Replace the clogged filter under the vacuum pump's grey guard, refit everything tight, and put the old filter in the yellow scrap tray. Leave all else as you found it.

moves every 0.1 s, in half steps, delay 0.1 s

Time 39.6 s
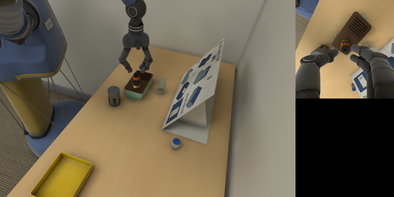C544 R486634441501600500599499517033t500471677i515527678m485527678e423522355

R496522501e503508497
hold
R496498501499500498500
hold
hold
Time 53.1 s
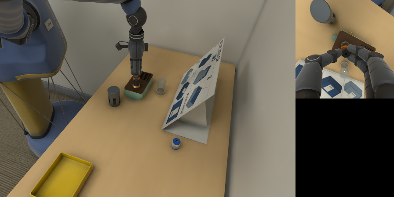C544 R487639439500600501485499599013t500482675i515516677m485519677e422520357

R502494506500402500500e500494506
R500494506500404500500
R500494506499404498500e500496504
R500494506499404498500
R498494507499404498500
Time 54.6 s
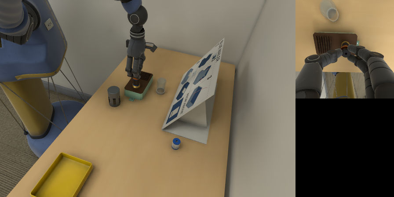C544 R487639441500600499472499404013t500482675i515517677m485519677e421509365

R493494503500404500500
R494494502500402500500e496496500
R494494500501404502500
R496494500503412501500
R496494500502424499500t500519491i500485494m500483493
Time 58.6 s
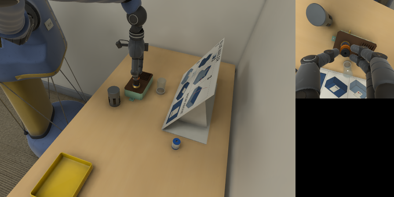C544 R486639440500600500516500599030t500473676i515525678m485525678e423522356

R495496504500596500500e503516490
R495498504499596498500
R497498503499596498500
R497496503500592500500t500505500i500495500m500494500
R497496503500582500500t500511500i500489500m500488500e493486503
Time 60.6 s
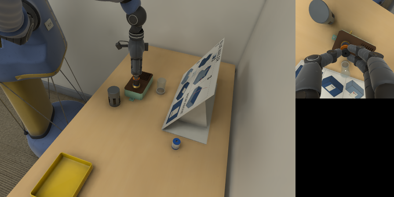C544 R487639440500600500488500599013t500481675i515517678m485517678e421516359

R500496504499408498500e507510495
R500496504497408499500
R500494504498406501500e503500503
R500496504498406501500
R500496504500404500500
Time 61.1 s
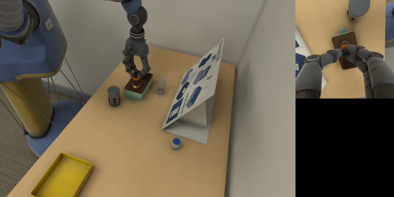C544 R487639440500600500416500555013t500481675i515517678m485517678e422515360

R498494505499404498500
R498494505499404498500e497494503
R498496505499404498500
R498496505500406500500
R498494505500404500500
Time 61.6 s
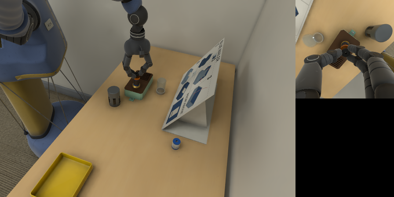C544 R487639441500600500405500469013t500481675i515517678m485517678e421512363

R498494505502404499500e496496500
R496494506501404497500i500482492m500483493
R495496504501404497500
R495494504499404498500e496496501
R495494504500404500500
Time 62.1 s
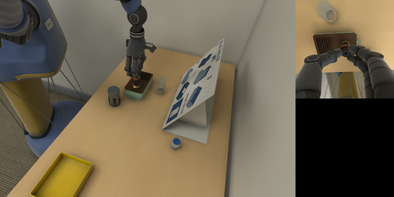C544 R487639441500600500465500406013t500482675i515517678m485517678e420508365

R495496504500404500500
R495494504502406499500
R497494503502406499500e492498497
R496494501502408499500
R496496501500416500500
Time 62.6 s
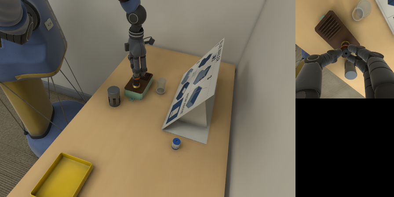C544 R486639441500600500550500413013t500482675i515517678m485517678e419505368

R496498501500436500500
R497496503500468500500
R497492503
hold
R499496503500500500500
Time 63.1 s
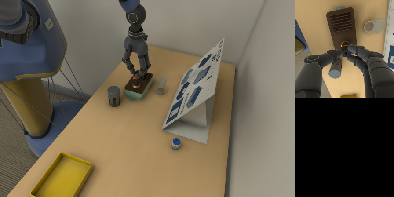C544 R486638441500600500584500445013t500482675i515517678m485517678e418503369

hold
hold
R496496501t500516493i500484493m500485494
R496492501500502500500t500513495i500487494m500488495
R498478501500504500500
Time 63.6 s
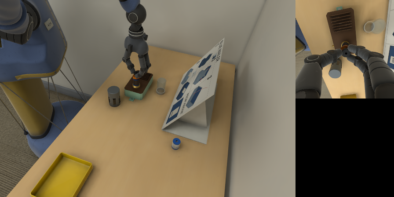C544 R486638441500600500584500445013t500482675i515517678m485517678e418503369

R504464494500508500500e485502489
R517458472500514500500i500488495
R532468445500518500500t500515494i500487495
R548488424500524500500t500516493m500487495
R555516415500528500500t500519492i500484494m500485494
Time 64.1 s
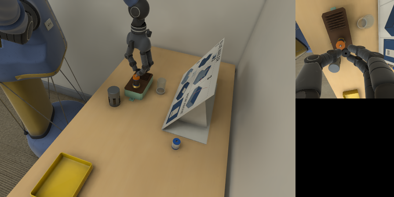C544 R490630435500600500578500437013t500481675i515517677m485517678e413503366

R552544418498528501500t500521491i500482493m500483493
R546564429497528499500t500521490i500482492
R531584447497528499500e539556472
R519594465497526499500e541562474
R510590481497522497500
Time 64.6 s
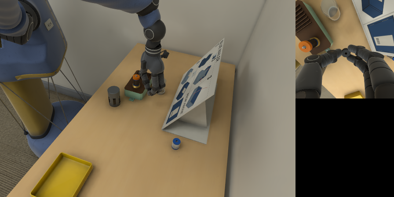C544 R503644415499600501559501420013t500482675i515517677m485517677e418513360

R504574494499518496500
R498552501499514498500
R496538501499508498500
R499526503t500520491
R499514503t500512495i500489496m500490496
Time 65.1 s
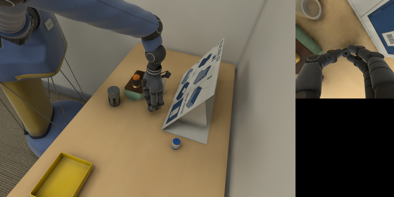C544 R505662413499600500547500412012t500482675i515517677m485517677e426522358

Rt500503499i500497499m500498499
Rt500499500i500501500m500501500
Rt500498500i500502500m500502500
Rt500497500i500503500m500503500
Rt500495500i500505500m500506500
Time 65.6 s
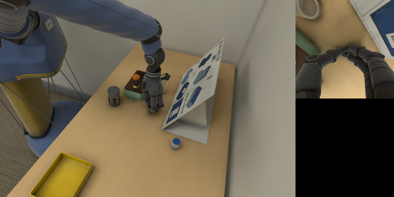C544 R505664413500600500547500412017t500480676i515519677m485519678e427523358

Rt500493500i500507500m500508500
hold
Rt500497500
Rt500499501
Rt500499501
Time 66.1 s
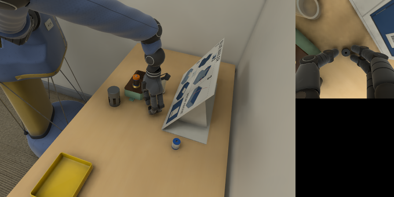C544 R505664413500600500547500412034t500471677i515527678m485527678e427523358

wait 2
R498476501t500497500i500504500m500503500
R496452501
R495418508
R491396516e465462505
R482386531e463458510
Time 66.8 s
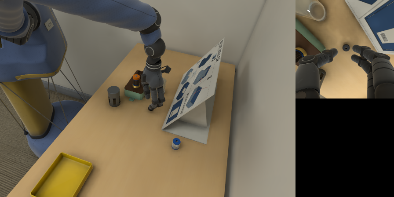C544 R505652413501600500547500412040t500468677i515531678m485530678e422518358

R469392548
R456414570
R445436587
R440468596
R441498591e515490518
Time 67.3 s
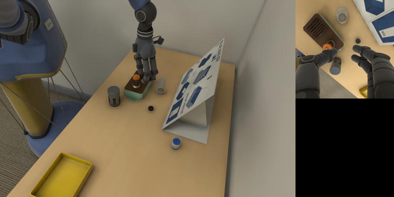C544 R494630430501600499547499412040t500468677i515531678m485530678e413506363

R457534566
R477560535
R489568515
R494558507
R495540504
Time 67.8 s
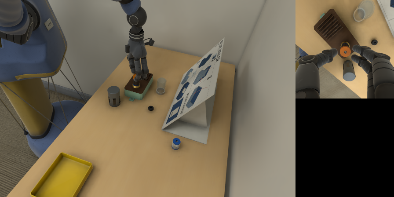C544 R487642441500600499547499412040t500468677i515531678m485530678e420506367

R496524501
R496510501
hold
hold
hold
Rt500508500i500493500m500492500
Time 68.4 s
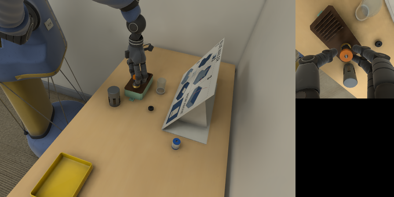C544 R486647441500600500547500412040t500468677i515531678m485530678e424509367

Rt500512500i500489500m500488500
Rt500512500i500489500m500488500
Rt500505500i500491500m500495500
Rt500501499i500501500m500499499
R499498503t500506497i500498499m500495498
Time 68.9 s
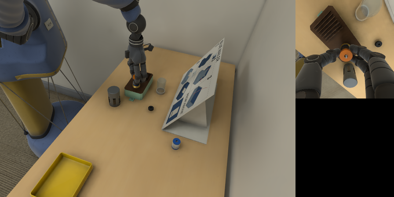C544 R486647441500600500547500412021t500478677i515521678m485521679e423509367

Rt500512495i500494497m500491497
Rt500514494i500490496m500489496
R498494501t500513495
R498478501i500491497
R499456503t500512496
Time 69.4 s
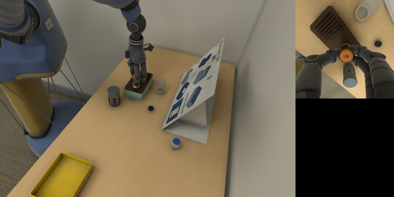C544 R486647441500600500547500412019t500480676i515521677m485521678e423509367

R499426503e466482494
R497404499e455476494
R495414476
R493440449
R491474416501502502500
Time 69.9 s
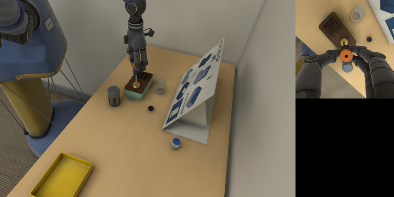C544 R486627438501600500547500412019t500480676i515521677m485520678e413504365

R488502395
R488530389498502501500
R489552397e472560438
R489578421496502500500
R491596442
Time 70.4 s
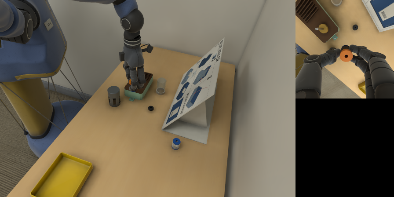C544 R484634411500600501545501411019t500480676i515521677m485520678e400513349

R494598466498502501500
R495588482
R497568493497502499500
R496548500
R497530503
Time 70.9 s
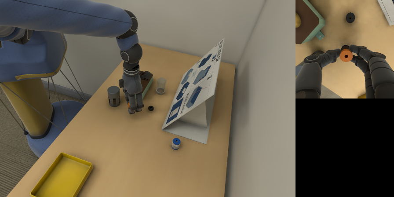C544 R484657404499600500544501410019t500480676i515521677m485520678e404526343

R496518501t500509497i500493498m500492497
R498506501t500503499i500498499m500497499
Rt500499500i500501500m500501500
Rt500498500i500502500m500502500
Rt500497500i500503500m500503500
Rt500496500i500504500m500504500
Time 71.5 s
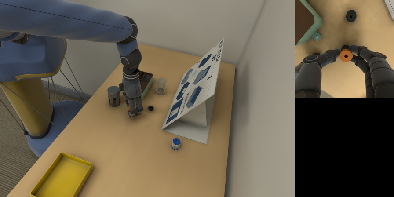C544 R483661404500600500544500410023t500477676i515523677m485523678e406528342

Rt500492500i500508500m500508500
Ri500506500
Rt500495500m500504500
hold
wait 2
R499484503
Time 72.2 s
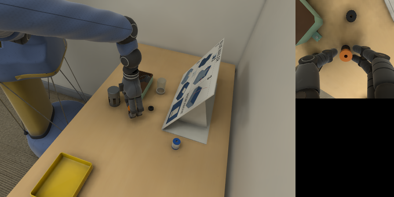C544 R483661404500600500544500410040t500468676i515530677m485530678e406528342

R499466503500504500500
R500442500500528500500e478494493
R503428492500558500500i500500501
R518434468500584500500
R534452442500600500500
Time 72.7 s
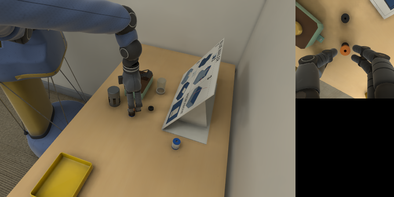C544 R484651403500600500524500403040t500468676i515531678m485530678e401526342

R542476424498610501500e494498500
R545490416498612501500e501494504
R545494415498612501500
R543496415497612499500
R548498418497614499500
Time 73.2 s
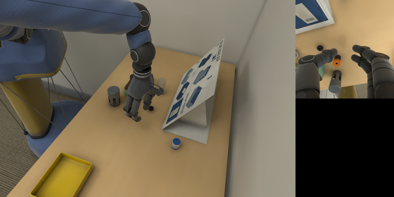C544 R495644384500600501431500427040t500468676i515531678m485530678e399526341

R554498422497612499500
R561496430497612499500
R570498441497604499500
R585498464497576499500
R592502484497540499500e587502544
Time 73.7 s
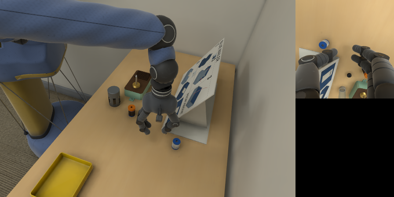C544 R512644364500600501402499522040t500468676i515531678m485530678e407531341

R581510499497514499500e580506540
R559520503
R533522502
R511518502
R501508504
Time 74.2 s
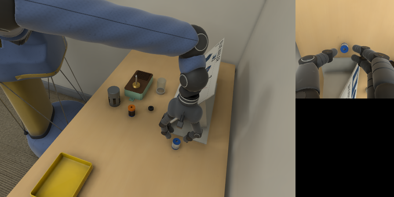C544 R530649361499600500408499540040t500468676i515531678m485530678e424531351

hold
R499498503499500498500
hold
R497500503
R500512504
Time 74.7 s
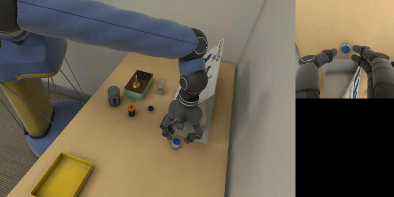C544 R531650362500600500408500540040t500468676i515531678m485530678e425532350

R500526506
R500536504
R499538503
R499530503
R497518503t500504500i500495500m500496500
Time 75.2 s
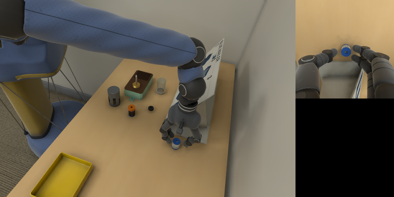C544 R531658362500600500408500540040t500468676i515531678m485530678e427535350

R497506503t500512500i500487500m500488500
Ri500487500m500488500
R498496501t500501500i500498499m500499500
Rt500504498i500496498m500497498
Rt500510496i500493497m500493497
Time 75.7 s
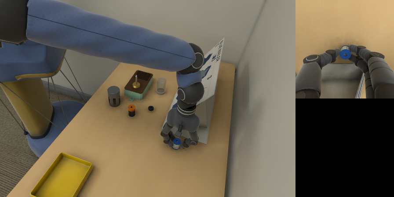C544 R531661362500600500408500540022t500476677i515521679m485521678e427536349

Rt500514495i500489497m500490497
R498492501t500512496i500490497m500490497
R498474501
R497450503
R493414505
